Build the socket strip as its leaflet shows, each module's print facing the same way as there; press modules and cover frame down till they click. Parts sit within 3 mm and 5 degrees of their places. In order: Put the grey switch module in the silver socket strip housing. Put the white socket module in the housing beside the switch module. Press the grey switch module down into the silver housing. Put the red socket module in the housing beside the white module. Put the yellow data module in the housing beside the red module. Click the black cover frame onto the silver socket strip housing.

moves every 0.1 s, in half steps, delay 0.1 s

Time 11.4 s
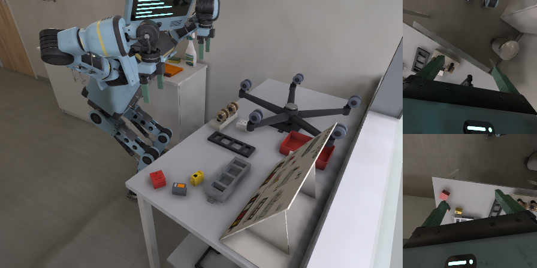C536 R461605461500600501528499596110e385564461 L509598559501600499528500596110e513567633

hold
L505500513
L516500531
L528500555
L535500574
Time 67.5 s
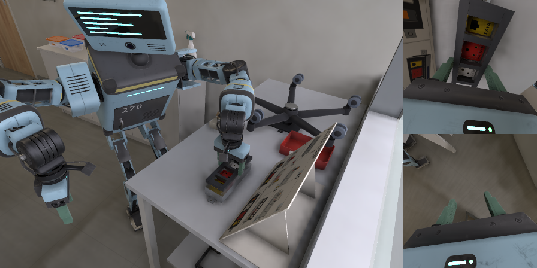C536 R414643360500600500539500408065e353582407 L531655415507599511420499560071e539596485

L500518500
L500516500
L500516500
L500518500
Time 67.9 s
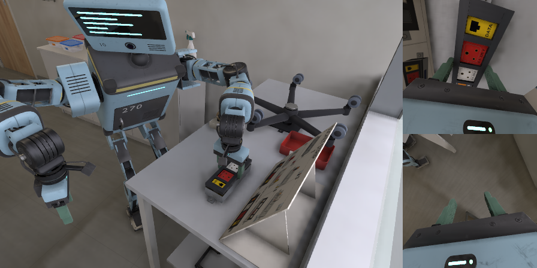C536 R414643360500600500539500408065e353582407 L531659415507599511420499560071e540598485

L500518502
L500522502
L500528502
L500534502
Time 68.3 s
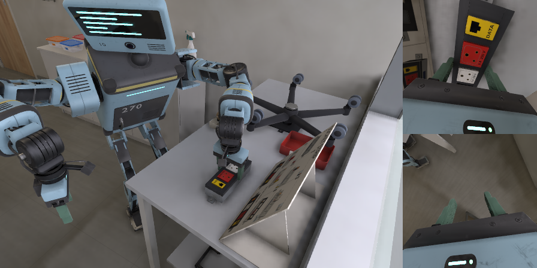C536 R414643361501600500539500408065e353582407 L531660415508599510420501560071e540598485

L501534504
L500532502
L500520502
L500508502
L500506500
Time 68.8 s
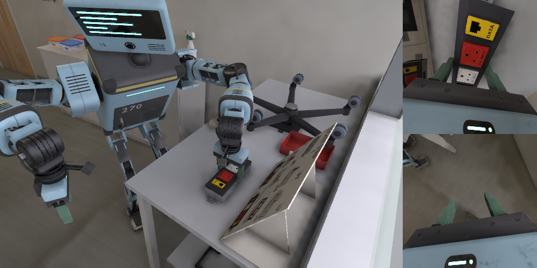C536 R414643360500600500539500408065e353582407 L531660415508599510420501560071e540598485

hold
L500504500
hold
L500500500500500500500
hold
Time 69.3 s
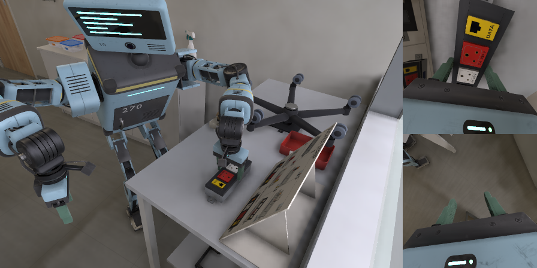C536 R414643360500600500539500408065e353582407 L531660415508599510420501560071e540598485

hold
hold
L501502498500500500523
L500502500
L499504502502502501500
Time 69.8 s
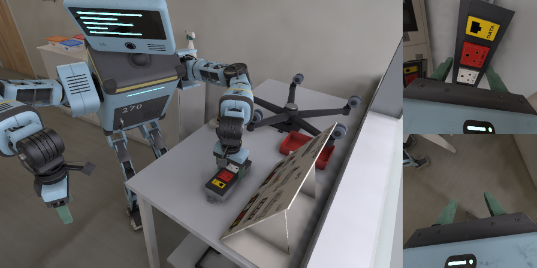C536 R414643360500600500539500408065e353582407 L532660415508599510420501560091e540598485

hold
L500500500502500501500
hold
L500498500
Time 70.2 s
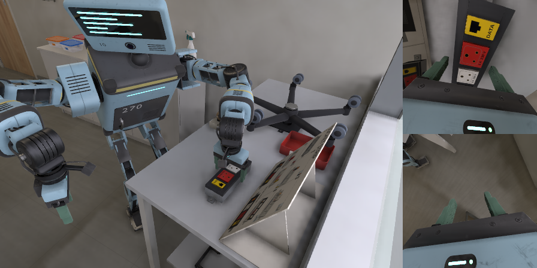C536 R414643360500600500539500408065e353582407 L531660415507599511420499561094e540599485

L500494500
L500488500
L497468503
L494444510
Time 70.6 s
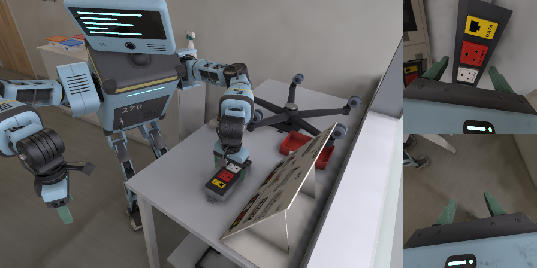C536 R414643360500600500539500408065e353582407 L531657415507599511420499561094e540597485

L481424530
L466412554
L458412564
L456420565
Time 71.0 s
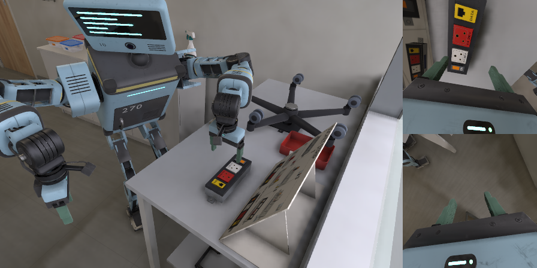C536 R414643360500600500539500408065e353582407 L525639425508599511420500561094e544586493

L466438552
L476458537e504468524
L488478519
hold
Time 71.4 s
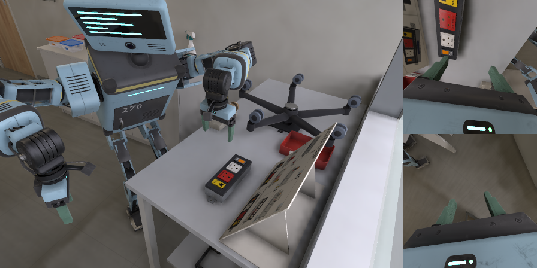C536 R414643360500600500538500408065e353582407 L519629434508599511420500561094e545579499

hold
hold
L498500500
hold
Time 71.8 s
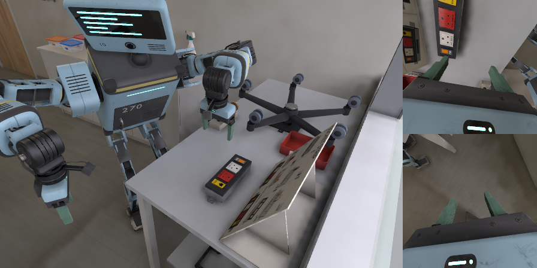C536 R414643360500600500538500408065e353582407 L519629434508599511420499561094e545579499

hold
hold
hold
hold
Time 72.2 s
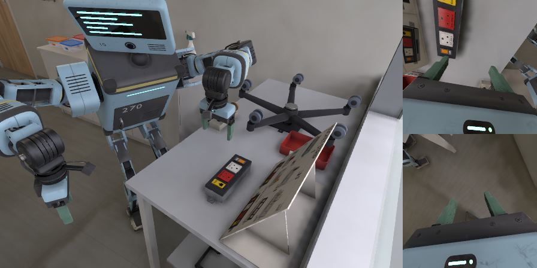C536 R414643360500600500539500408065e353582407 L519629434507599511420499561094e545579499

hold
hold
hold
hold
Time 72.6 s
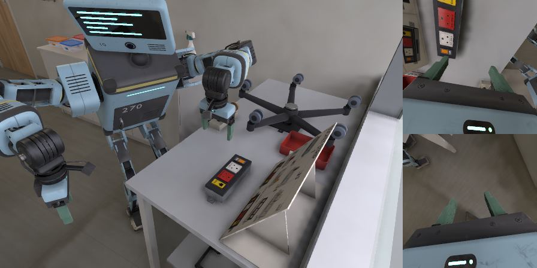C536 R414643360500600500539500408065e353582407 L519629434508599511420499561094e545579499

done
